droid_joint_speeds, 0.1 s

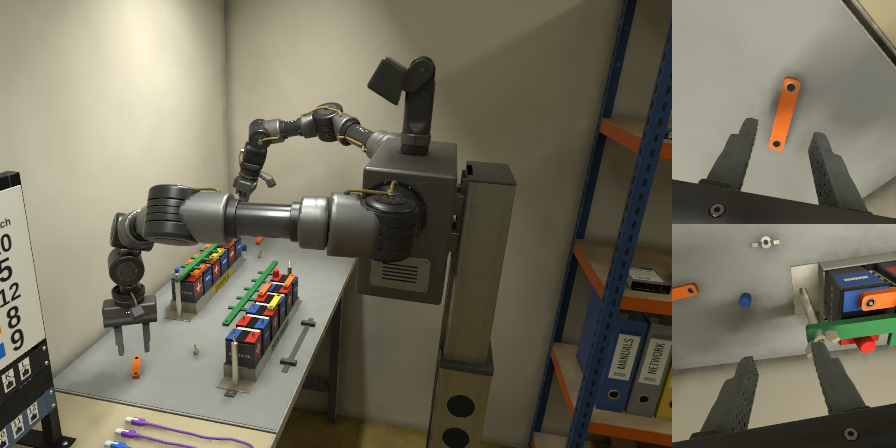R joints 105 44 -125 65 -59 17 107, 653 -490 174, 23 3 -97, -12 99 0, 46. L joints 92 14 -123 63 -62 16 84, 632 210 59, 0 0 -100, 86 51 0, 44. Torso joints 776. Base. Camera -12 1121 749, 19 -92 -33, -98 -21 5

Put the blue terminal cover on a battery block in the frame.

[-0.53, -0.06, 0.02, -0.58, 0.39, 0.14, -0.24, 0.58, 0.00, 0.01, 0.01, 0.02, 0.00, -0.01, 0.01, 0.60, 0.000, 0.000, 0.000, 0.00]
